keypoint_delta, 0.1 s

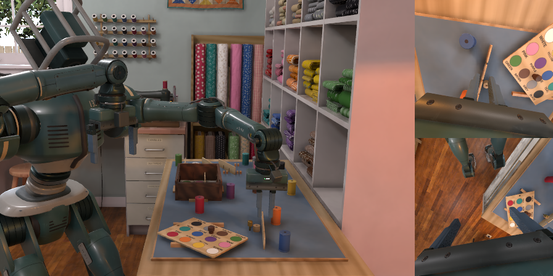R -233 293 1103, 0 100 0, 66 0 75, 110. L 167 473 1169, 0 100 0, -100 0 8, 20. Base. Camera 560, 0 22 98, 100 -1 0

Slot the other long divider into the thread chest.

L499518501499499500499499499 B500500500
